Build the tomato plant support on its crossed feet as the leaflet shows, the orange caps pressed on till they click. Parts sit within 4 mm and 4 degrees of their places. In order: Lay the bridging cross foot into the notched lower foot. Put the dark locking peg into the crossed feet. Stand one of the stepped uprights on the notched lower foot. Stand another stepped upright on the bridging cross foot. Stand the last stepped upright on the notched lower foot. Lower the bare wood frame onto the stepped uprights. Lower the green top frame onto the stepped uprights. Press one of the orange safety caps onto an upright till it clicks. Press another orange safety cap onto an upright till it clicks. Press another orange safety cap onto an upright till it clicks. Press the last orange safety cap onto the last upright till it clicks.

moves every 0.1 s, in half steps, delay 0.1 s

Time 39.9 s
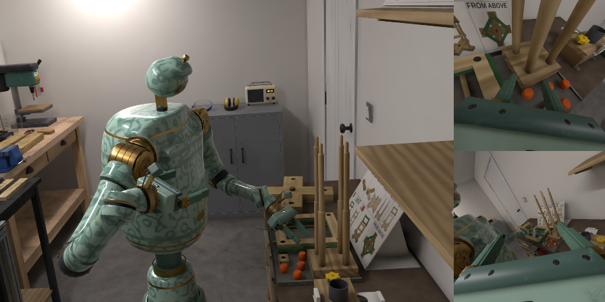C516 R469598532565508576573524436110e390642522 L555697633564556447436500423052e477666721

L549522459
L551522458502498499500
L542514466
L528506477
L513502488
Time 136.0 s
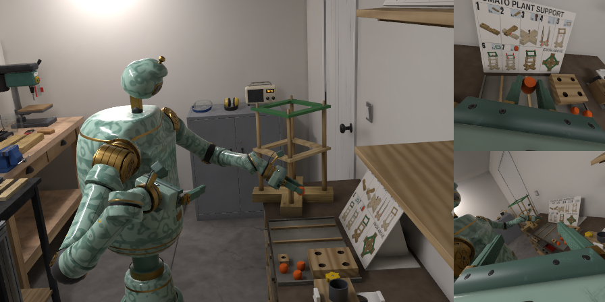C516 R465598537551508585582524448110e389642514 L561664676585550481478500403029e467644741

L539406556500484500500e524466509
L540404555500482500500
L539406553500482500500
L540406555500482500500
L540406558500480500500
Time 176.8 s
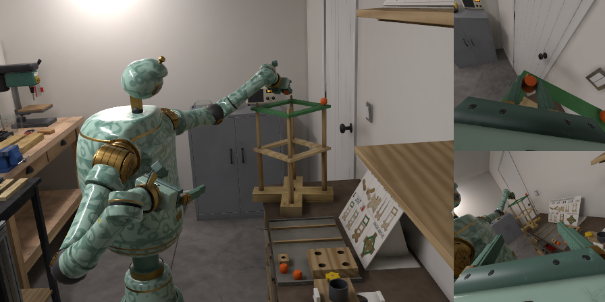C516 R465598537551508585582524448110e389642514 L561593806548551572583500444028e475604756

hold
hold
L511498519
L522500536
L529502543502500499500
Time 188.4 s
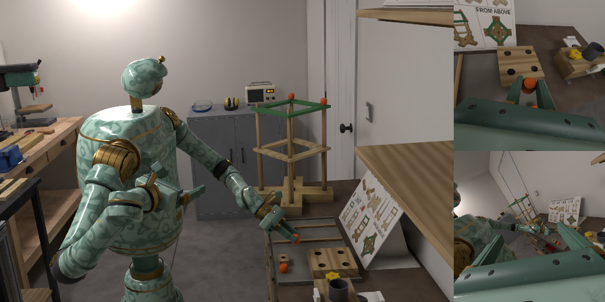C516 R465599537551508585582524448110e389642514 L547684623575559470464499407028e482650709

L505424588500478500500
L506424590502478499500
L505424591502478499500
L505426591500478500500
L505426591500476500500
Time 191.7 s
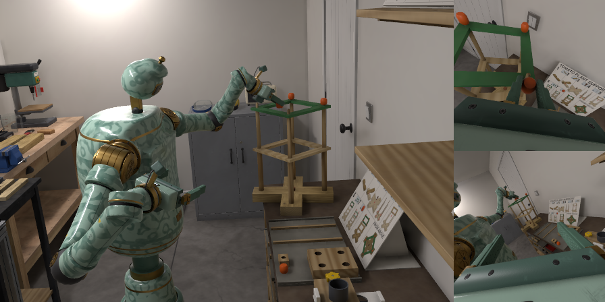C516 R465598537551508585582524448110e389642514 L547592735573559533541500409028e474611756

hold
hold
L520500510
L539502519
L548508522
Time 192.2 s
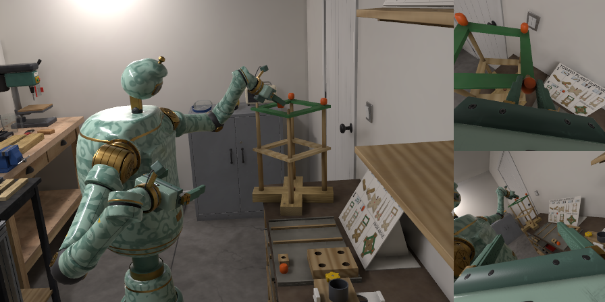C516 R465598537551508585582523448110e389642514 L550592736573559533541500409028e475612755

L543510521502500499500
L524516512
L506520505
L497524500e488520501
L497526500
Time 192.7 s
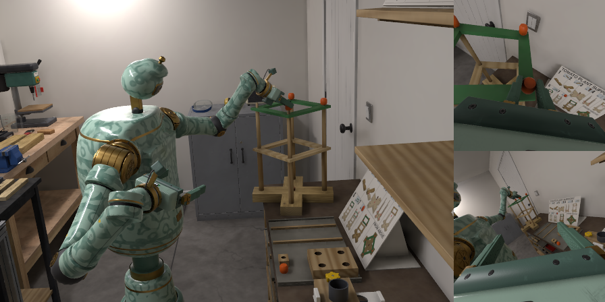C516 R465598537551508585582524448110e389642514 L557597740574559533541500409028e477616751

L502526499
L504520502
L507522502
L508526504
L510526503
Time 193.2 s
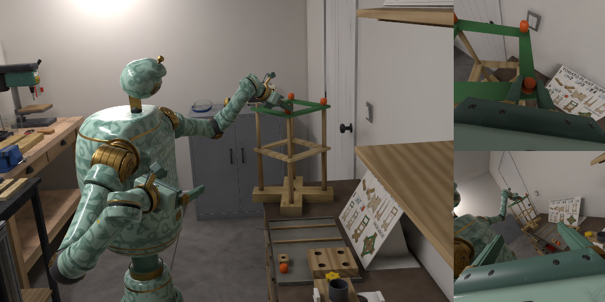C516 R465599536551508585582523448110e389642514 L557599740575557534541500409028e474619752

hold
hold
L506520501
L504516499
L503510500
L502506499
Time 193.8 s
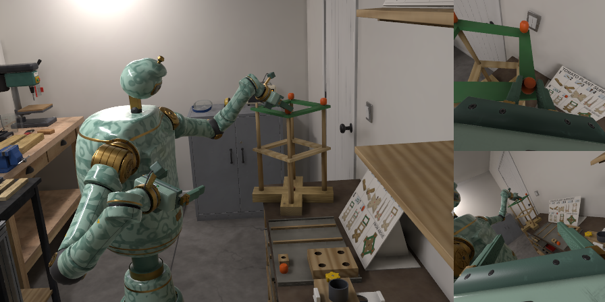C516 R465599537551508585582524448110e389642514 L557599740575557534541500409028e475619752

L500504500
L500502500
L500500500
L500498500
L500496500
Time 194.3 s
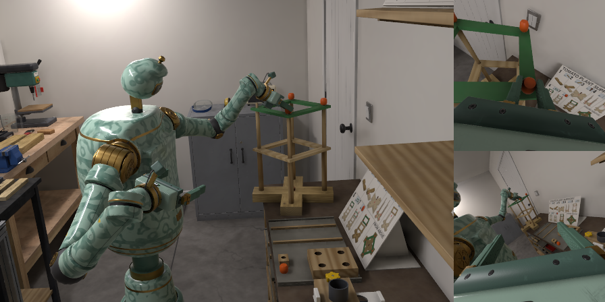C516 R465598537551508585582524448110e389642514 L557599740574558533541500409028e475619752

L498494501
hold
L497494500
hold
hold
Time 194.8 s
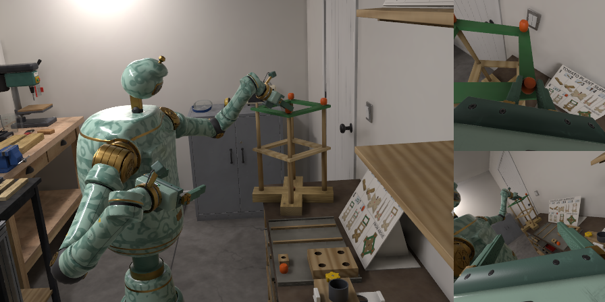C516 R465598537551508585582524448110e389642514 L557599740574559533541500409028e476618752

hold
L497502500
L497506500500500500518
hold
L498502501
hold
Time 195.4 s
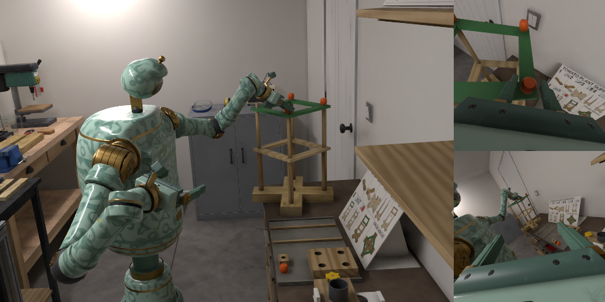C516 R465598537551508585582524448110e389642514 L557599740574558533541500409046e475618752

L500498500
L492476496
L483452490500500500495
L468440474500502500500
L457446452500504500500
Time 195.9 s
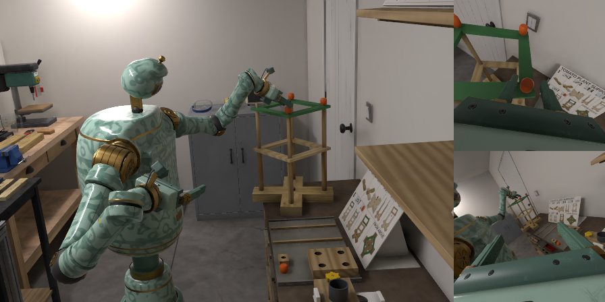C516 R465598537551508585582524448110e389642514 L554593738574559533541500409041e477616752

L456472426500510500500e501448512
L463502406500514500500e497452512
L477532401500514500500e506480501
L490552401498514501500e520508483
L500566406497516502500e526530471
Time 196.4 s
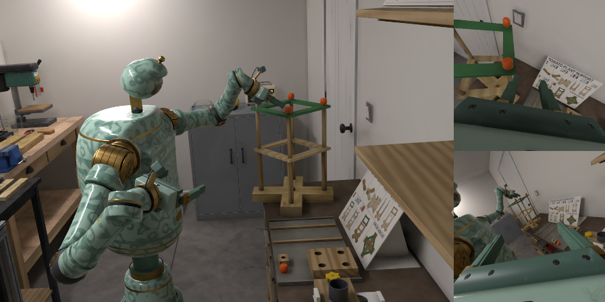C516 R465598537551508585582524448110e389642514 L545592717577558527533500405041e478605753

L505572412498514501500e527544466
L506578416498514501500e523552463
L504580420498512501500e519556461
L503582423498512501500e514558458
L500582426500510500500e509560459
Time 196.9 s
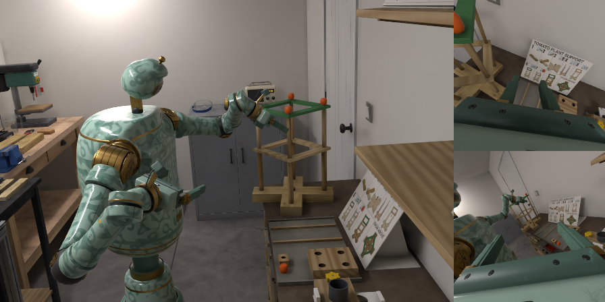C516 R465598537551508585582523448110e389642514 L547612694579560517521500402041e485616744

L496582426500510500500
L492580424500510500500
L489580424500508500500
L486580426500508500500
L483580426499508498500e491558454
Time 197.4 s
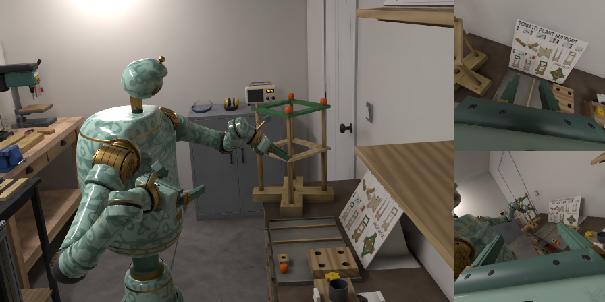C516 R465598537551508585582524448110e389642514 L545636672580560510513500401041e486633731

L481578427499508498500e487556452
L478578427500506500500
L476578426500506500500
L476578426499506498500
L476578426497506500500
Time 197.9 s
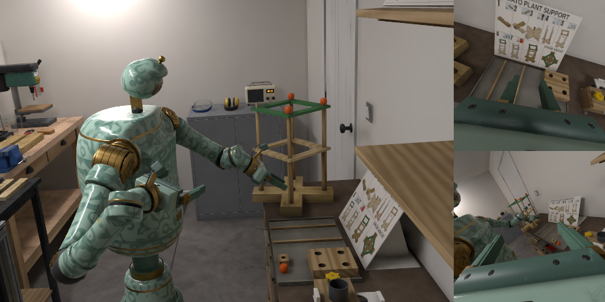C516 R465599537551508585582524448110e389642514 L540658653581559506507500400041e484646718

L474578427498506501500
L474578427
L474576427500504500500
L473576426500504500500
L471578427500504500500
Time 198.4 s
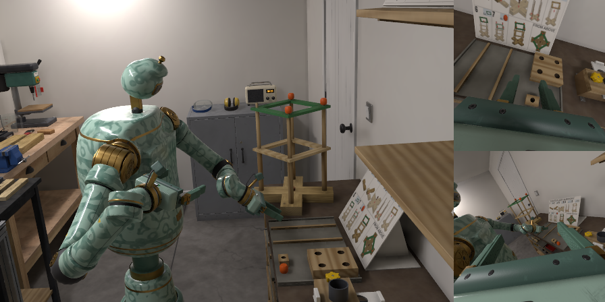C516 R465598537551508585582524448110e389642514 L534679633581559503504500400041e481653703

L472578428500504500500
L474574430499504498500
L476570433
L481554450498502501500
L487536465
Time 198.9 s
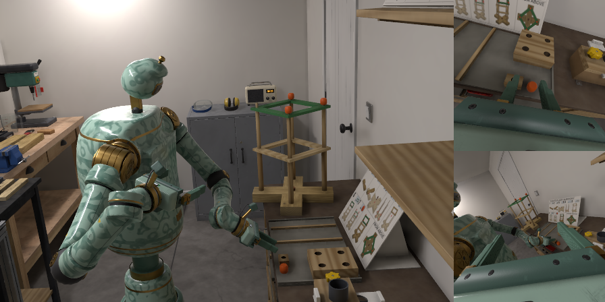C516 R465598537551508585582524448110e389642514 L528697617581558502502500400041e478657689

L494520485
hold
hold
L500498500
hold
hold
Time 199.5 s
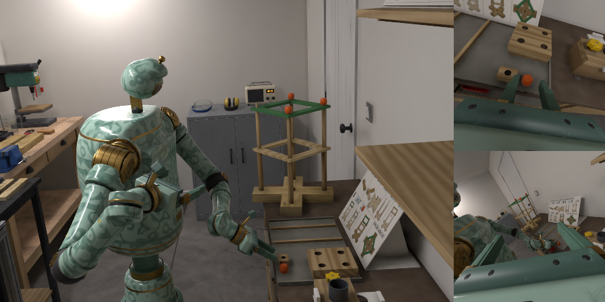C516 R465598537551508585582524448110e389642514 L527700614581559501501500400041e476657684

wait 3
L500498503
hold
hold
L500500500
hold
L500500500500498497497
L499502498501494494500
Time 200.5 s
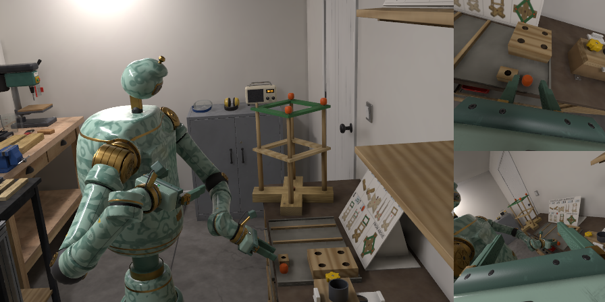C516 R465598537551508585582524448110e389642514 L527700614581558501502500400038e476657684

L495504496501488492500
L494502495501484487500
L494502495499484488500
L495502496500488493500
L499500498501494494500
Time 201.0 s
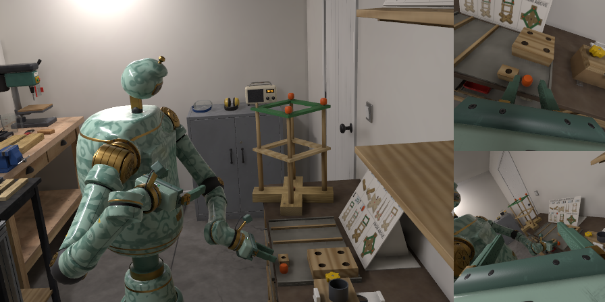C516 R465598537551508585582524448110e389642514 L526701613585551512514500401038e471659677

L500500500
hold
hold
L517516503
L534534505
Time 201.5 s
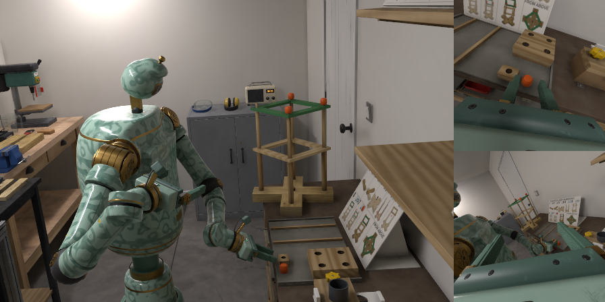C516 R465598537551508585582524448110e389642514 L526702613586550512514500401038e471659676

L539544506
L534546505498500501500
L521540502
L508528501
L503514500
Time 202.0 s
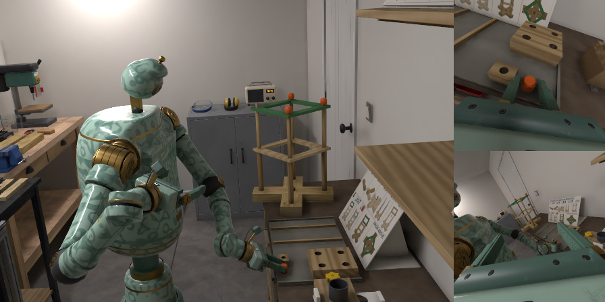C516 R465598537551508585582524448110e389642514 L534713614586550513515500401038e473657672

hold
hold
L498500501501500502462
Le506496498
hold
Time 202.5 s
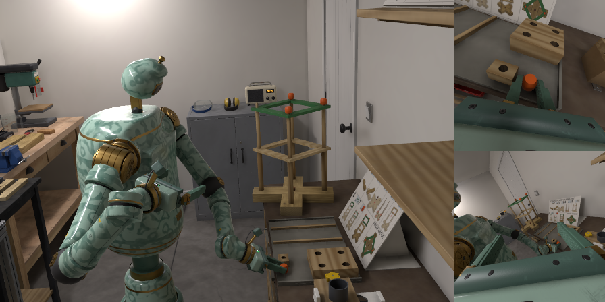C516 R465598537551508585582524448110e389642514 L534714614585550513515500401029e473656671

hold
L500494500
L500472503
L500446507499498498500
L507420522500488497500
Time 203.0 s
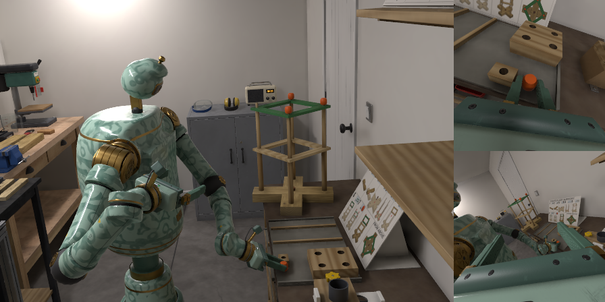C516 R465599537551508585582524448110e389642514 L534710614585551512515500401029e474656672

L511404539500480497500
L516398553502476496500
L519398560502472496500e503502518
L523400562502470496500
L526402566502472496500
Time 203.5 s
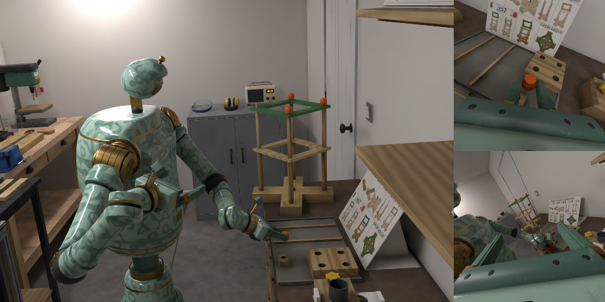C516 R465598537551508585582524448110e389642514 L538682627582549530535500406029e476657680

L527406567502472496500
L528406569503474498500
L531408566503474498500
L534410567502476499500
L538412566502478499500
